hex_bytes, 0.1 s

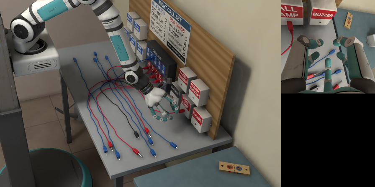R 186 1068 1272, 69 69 -21, -48 23 -84, 50, tips 0 -33 146, 31 -10 147, 19 27 147, -20 27 147, -31 -10 146. Base. Camera 1201, 3 60 80, 100 -5 0

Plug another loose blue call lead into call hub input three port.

83385E82E765823891AFF800800800800800800800800800800800800800800800800800800
